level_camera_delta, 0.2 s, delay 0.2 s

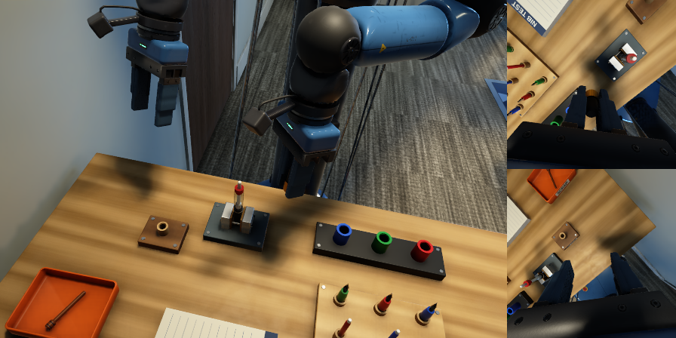R -148 388 494, -16 94 -29, -72 9 69, 58. L 85 422 372, -7 99 -15, -38 11 92, 20. Base. Camera 580, 5 73 69, 100 -6 0

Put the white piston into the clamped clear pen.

R457497528490503505500 L428489519515517491480 B500500500
